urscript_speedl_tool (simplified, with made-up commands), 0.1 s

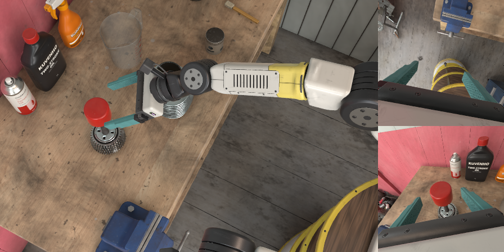R -182 1050 507, -82 57 1, 1 0 100, 96. L 50 904 80, 0 100 0, 45 0 89, 110. Camera 2155, 1 92 39, 100 -1 0

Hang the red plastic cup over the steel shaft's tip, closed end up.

right: speedl(in_tool([0.012, -0.005, -0.178, 0.00, 0.00, 0.00]), a=5)
right: rq_move(32)
left: speedl(in_tool([0.000, 0.000, 0.000, 0.00, 0.00, 0.00]), a=5)
left: rq_move(0)
